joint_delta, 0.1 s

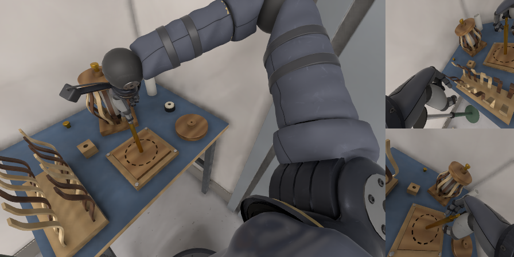R joints 122 36 -118 116 -109 68 -91, 531 -125 220, 0 -1 -100, 100 -9 0, 25, tips 15 27 124, 24 66 125, 6 67 125, -10 40 66, -22 39 59. L joints 90 59 -60 119 80 -87 39, 490 211 311, 0 0 -100, -95 32 0, 11, tips 15 -29 124, 15 -65 125, 6 -44 74, -10 -40 66, -22 -39 60. Torso joints 659. Base. Camera 113 -49 570, 53 -42 -73, -62 -79 0

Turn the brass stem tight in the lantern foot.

R500500500499500501502494t500505500i499496500m500495500r500500499l500500500 L500500500500500500500501t500500500i500499500m500500500l500500500 B500500500
